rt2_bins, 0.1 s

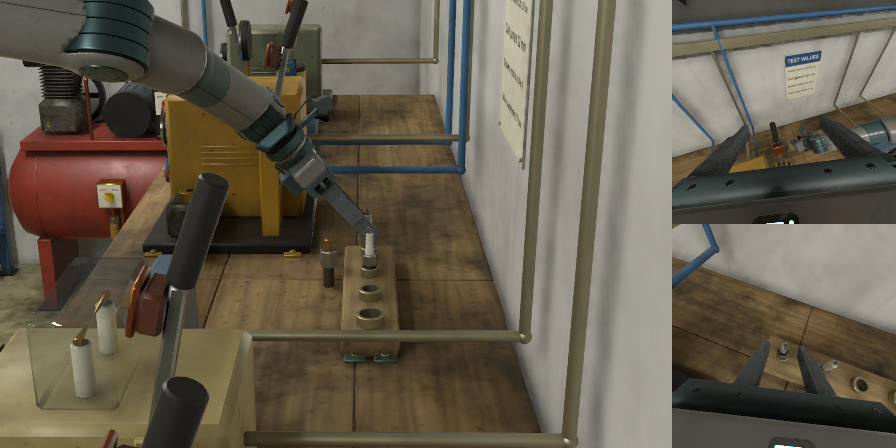R 791 163 81, 63 16 -76, 24 -97 0, 51. L 548 296 568, 83 -25 -50, -24 -97 8, 128. Camera 789 -1267 612, -3 94 -35, 100 3 -1

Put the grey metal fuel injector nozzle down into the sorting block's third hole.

0 128 128 128 128 128 128 143 128 128 128 128 128 128 0
